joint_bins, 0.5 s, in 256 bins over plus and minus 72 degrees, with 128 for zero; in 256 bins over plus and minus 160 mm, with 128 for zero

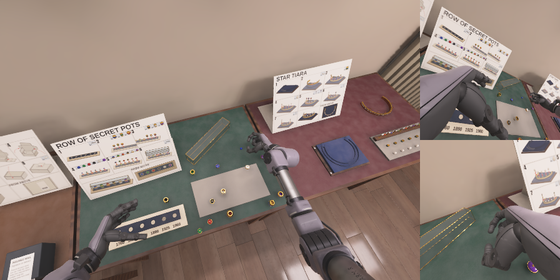R joints 11 14 73 36 -36 36, 590 -322 64, 34 63 -70, 82 -56 -10, 12, tips 15 27 109, 23 65 110, 5 44 74, -11 40 66, -27 37 60. L joints -26 23 135 51 -51 51, 369 170 237, 9 -90 -43, -95 -20 22, 96, tips 15 12 123, 26 -105 124, 5 -106 125, -16 -106 122, -40 -102 103. Torso joints 581. Base. Head -17 60. Camera 223 -20 877, 47 -15 -87, -30 -96 0

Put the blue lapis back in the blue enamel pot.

136 123 120 118 124 81 32 128 128 128 128 128 128 128 128 128 128 128 128 128 128 128 128 128 128 128 128 128 255 128 128 128 128 128 128 128 128 128 128 128 128 128 128 128 128 128 128 128 128 128
